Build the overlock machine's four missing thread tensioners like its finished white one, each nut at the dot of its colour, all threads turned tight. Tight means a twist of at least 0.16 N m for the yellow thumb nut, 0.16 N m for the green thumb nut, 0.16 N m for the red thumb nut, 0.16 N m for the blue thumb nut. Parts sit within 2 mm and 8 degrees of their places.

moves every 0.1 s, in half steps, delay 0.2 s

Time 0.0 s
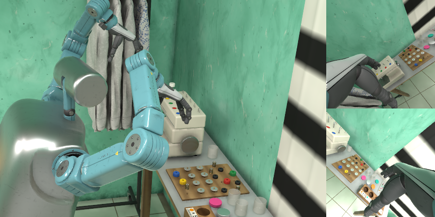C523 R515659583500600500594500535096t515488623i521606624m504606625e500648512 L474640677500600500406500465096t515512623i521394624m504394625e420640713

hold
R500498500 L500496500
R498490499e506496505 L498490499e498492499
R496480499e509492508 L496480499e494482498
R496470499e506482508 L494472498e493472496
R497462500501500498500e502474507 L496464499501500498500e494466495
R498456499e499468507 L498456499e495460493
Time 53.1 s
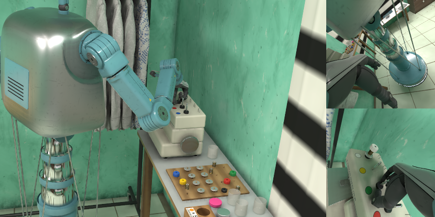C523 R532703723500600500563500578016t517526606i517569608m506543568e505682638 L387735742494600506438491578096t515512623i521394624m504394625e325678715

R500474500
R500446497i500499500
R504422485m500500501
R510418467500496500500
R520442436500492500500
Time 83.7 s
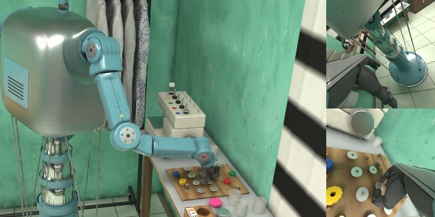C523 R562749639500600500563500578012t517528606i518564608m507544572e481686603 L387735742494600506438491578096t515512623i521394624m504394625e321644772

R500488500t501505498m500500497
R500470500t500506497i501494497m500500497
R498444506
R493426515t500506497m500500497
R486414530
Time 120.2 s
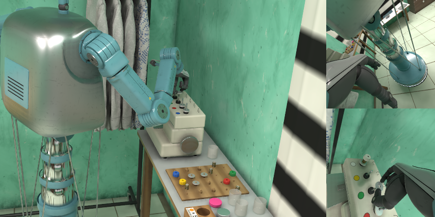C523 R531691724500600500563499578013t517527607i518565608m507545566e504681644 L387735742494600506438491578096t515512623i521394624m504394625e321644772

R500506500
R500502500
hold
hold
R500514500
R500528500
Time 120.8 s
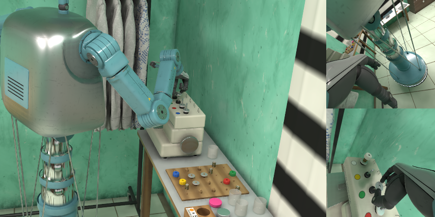C523 R531693724500600500563499578013t517527607i518565608m507545566e504682643 L387735742494600506438491578096t515512623i521394624m504394625e321644772

R500534500
R500530500
R498522499
R498514499
hold
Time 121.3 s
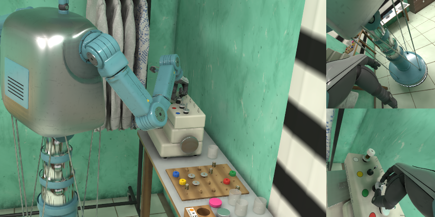C523 R531699724500600500563499578013t517527607i518565608m507545566e502684641 L387735742494600506438491578096t515512623i521394624m504394625e321644772

hold
hold
Rt500501499i500498499
Rt501500500i500499500
Rt500499500i500501500
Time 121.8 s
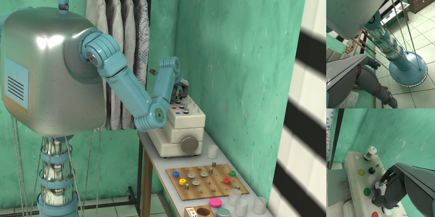C523 R531701724500600500563499578013t517527607i518565608m507545566e501684641 L387735742494600506438491578096t515512623i521394624m504394625e321644772

R500500500t500498500i500502500
Rt499497500i500503500
Rt499496500i499503500
Ri500503500
hold
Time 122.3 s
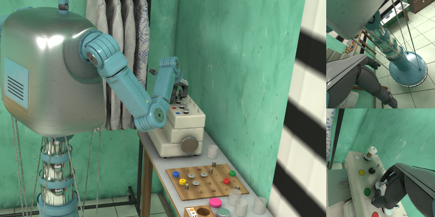C523 R531701724500600500563499578016t517525607i517568608m507545566e501684641 L387735742494600506438491578096t515512623i521394624m504394625e321644772

R500486500
R500462500
R503440490t500501500m500499503
R509430468m500499505
R518442442499496502500m500500505
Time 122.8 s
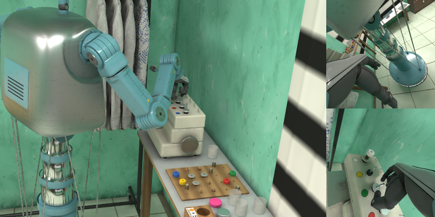C523 R531696723500600501563499578020t516523607i517570608m507545566e502683642 L387735742494600506438491578096t515512623i521394624m504394625e321644772

R526468417499492502500m500500505
R530490402500492500500
R529498397500492500500i499500499
R529498397499490502500
R531498398499490502500e484486411
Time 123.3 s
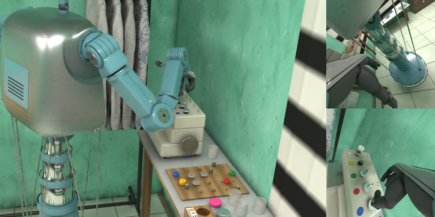C523 R537686704500600501559499581019t517524607i517570608m507544573e507680630 L387735742494600506438491578096t515512623i521394624m504394625e321644772

R530506400500492500500e473488414
R527518400498492499500e465490418
R523534404498490499500e455496426
R519552412499490502500e447502439
R514568421499492502500
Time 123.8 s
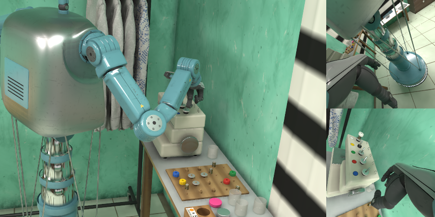C523 R544687680500600501553499585018t517524607i517570607m507544574e501676606 L387735742494600506438491578096t515512623i521394624m504394625e321644772

R511578431498492499500
R507584436498492499500
R506588440500492500500
R506588440500492500500
R506588440498490499500
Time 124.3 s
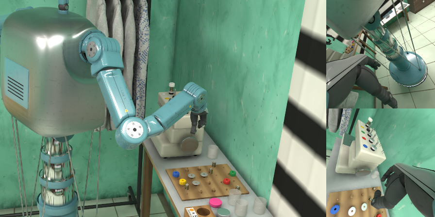C523 R548707658500600500545500589018t517524607i517570607m507544574e487678594 L387735742494600506438491578096t515512623i521394624m504394625e321644772

R506588440498490499500
R505588441500490500500
R505582444500492500500e488508505
R504574449498492499500
R504562459498494499500
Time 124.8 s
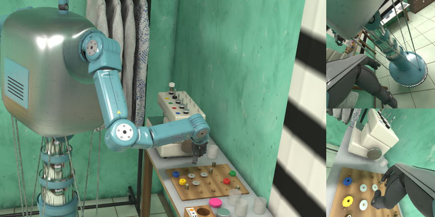C523 R549730643500600501537499593018t517524607i517570607m507544574e479679590 L387735742494600506438491578096t515512623i521394624m504394625e321644772

R503548469498496499500
R502532479
R502518486
R501510493
hold
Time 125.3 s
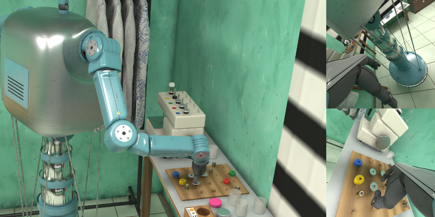C523 R550743634500600500533499594018t517524607i517570607m507544574e478680592 L387735742494600506438491578096t515512623i521394624m504394625e321644772

R501502498
hold
hold
hold
R495506509
R491512516
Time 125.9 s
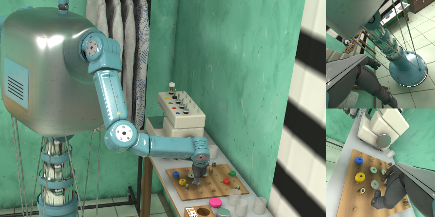C523 R550744633501600500533500594018t517524607i517570607m507544574e478681592 L387735742494600506438491578096t515512623i521394624m504394625e321644772

R493518515
R498520506
R500518500
R500512500
hold
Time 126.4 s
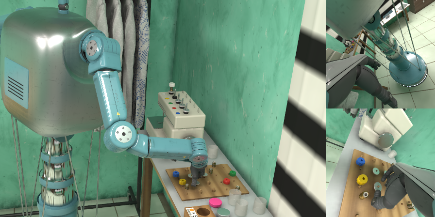C523 R549747635501600500533500594018t517524607i517570607m507544574e478682594 L387735742494600506438491578096t515512623i521394624m504394625e321644772

hold
hold
Rt501505499i501495500
hold
Rt501504500
Rt500502500i500495500
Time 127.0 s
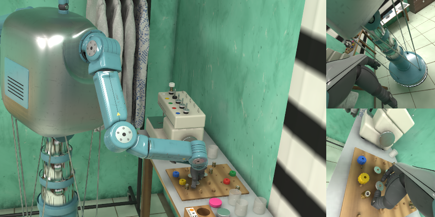C523 R549749635501600500533500594017t517525607i517569607m507544574e478682595 L387735742494600506438491578096t515512623i521394624m504394625e321644772

Rt500498500i500499500
Rt499500499i500497499m500500499
Rt500503498i501496498m500500497
Ri501496498
Rt501505499i501494498m500500497
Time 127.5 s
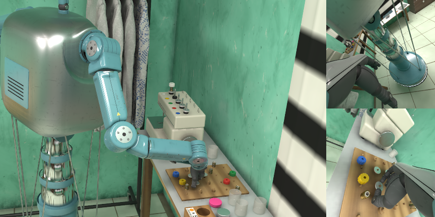C523 R549749635501600500533500594013t517527606i518565608m507544574e478682595 L387735742494600506438491578096t515512623i521394624m504394625e321644772

Ri501493498m500500497
Rt500505498m500500497
Rm500500497
R500490500m500500497
R500470500
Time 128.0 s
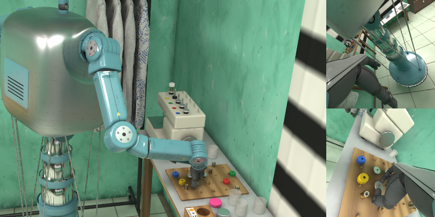C523 R549749635501600500533500594011t518528607i518564608m507544569e478682595 L387735742494600506438491578096t515512623i521394624m504394625e321644772

R510448506m500500497
R529434519502502501500
R532422537502506501500
R515412554500510500500i501493497m500501498
R496408564500510500500
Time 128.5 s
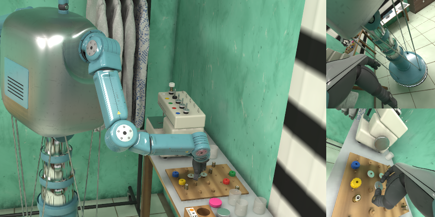C523 R552740637500600500534500594011t517528607i518564608m507544564e480680592 L387735742494600506438491578096t515512623i521394624m504394625e321644772

R486408567500510500500e512498505
R483408567500510500500e518500510
R483408567502510501500
R485408568502510501500
R483410570502512501500
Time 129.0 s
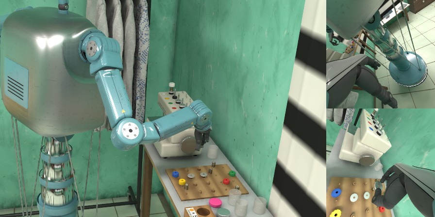C523 R551716653501600500542500591012t517528607i517564608m507545563e484678593 L387735742494600506438491578096t515512623i521394624m504394625e321644772

R481414573500512500500
R479422581500510500500
R477438590502510501500e559498560
R472456599502510501500e551506577
R469474605502510501500e542510587
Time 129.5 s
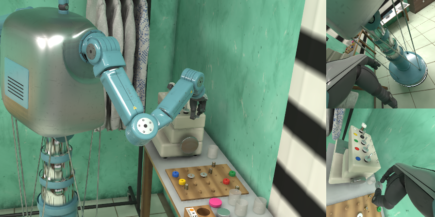C523 R547695670501600500550500586012t517528607i517564608m507545563e497676599 L387735742494600506438491578096t515512623i521394624m504394625e321644772

R468488609502510501500e531514594
R467496611502510501500e520516600
R467500611500510500500
R468500604501508498500
R471502593501506498500
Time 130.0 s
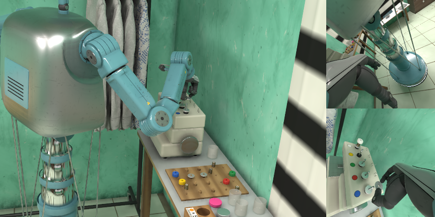C523 R538686699500600500559500581012t517528607i517564608m507545563e507679623 L387735742494600506438491578096t515512623i521394624m504394625e321644772

R477508574500504500500
R483516554
R490520533
R494516516503500500500
R498512506
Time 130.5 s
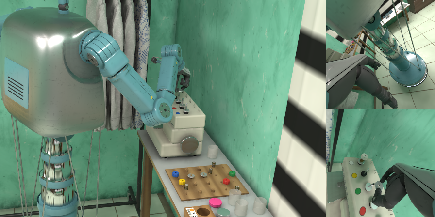C523 R532688721500600499563501578012t517528607i517564608m507545563e507680643 L387735742494600506438491578096t515512623i521394624m504394625e321644772

R500508500
hold
hold
hold
R501500498
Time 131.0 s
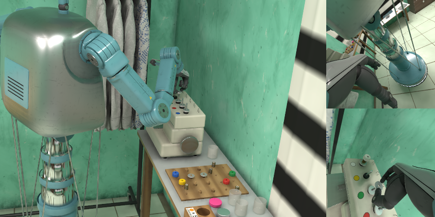C523 R531691724500600500563500578012t517528607i517564608m507545563e505681644 L387735742494600506438491578096t515512623i521394624m504394625e321644772

R503502500
R503506500
R501510498
R500510500
R500508500
hold
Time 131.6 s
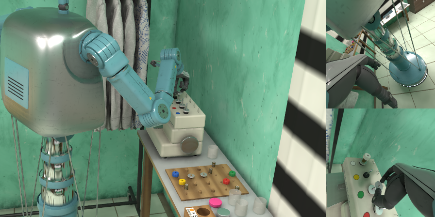C523 R532692723500600500563500578012t517528607i517564608m507545563e505681643 L387735742494600506438491578096t515512623i521394624m504394625e321644772

R500502500
hold
hold
R500512500
R500524500
R500530500
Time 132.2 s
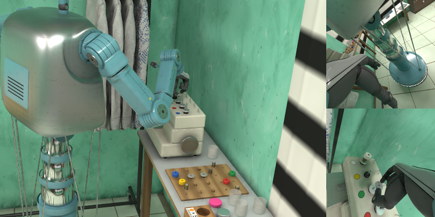C523 R531693723500600500563500578012t517528607i517564608m507545563e505681643 L387735742494600506438491578096t515512623i521394624m504394625e321644772

R500528500
R498522499
R500512500
R500506500
hold
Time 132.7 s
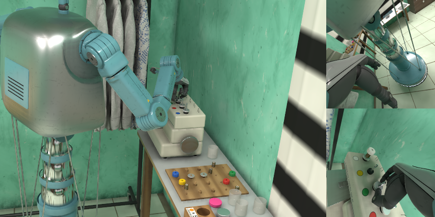C523 R532700723500600500563500578012t517528607i517565608m507545563e503683640 L387735742494600506438491578096t515512623i521394624m504394625e321644772

hold
Rt500504498i501495497
Rt500501499i500498499
Rt500499500i500501500
Rt500498500
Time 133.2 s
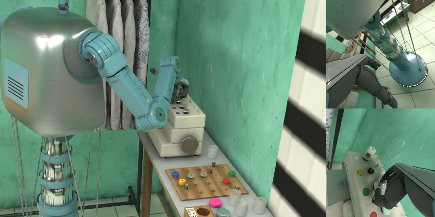C523 R532700723500600500563500578012t517528607i517565608m507545563e502683640 L387735742494600506438491578096t515512623i521394624m504394625e321644772

Rt500497500i500502500
Rt499495500i499506500m500499504
Rt499497500i499505500m500498507
Rm500499509
R500496500
